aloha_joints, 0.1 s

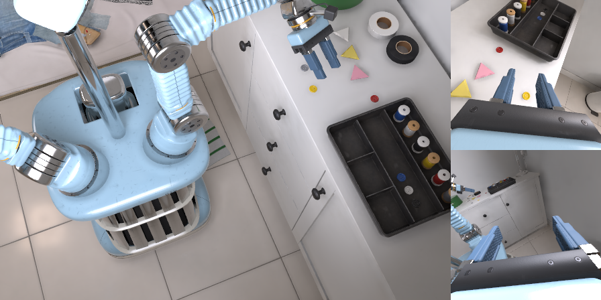R joints -34 -15 -58 97 46 91 90, 384 -314 126, 34 91 -23, 92 -37 -12, 94. L joints 96 -30 -3 107 54 78 92, 190 550 92, 74 24 -63, 34 -94 3, 40. Torso joints 252. Camera 690 81 1084, -36 14 -92, 37 93 0
[1.684, -0.520, -0.051, 1.873, 0.934, 1.369, 1.608, 0.43, -0.590, -0.253, -1.013, 1.692, 0.799, 1.580, 1.569, 1.00, 0.252]

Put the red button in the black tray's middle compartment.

[1.747, -0.420, 0.118, 1.706, 0.797, 1.349, 1.732, 0.43, -0.590, -0.253, -1.013, 1.691, 0.798, 1.580, 1.570, 1.00, 0.252]
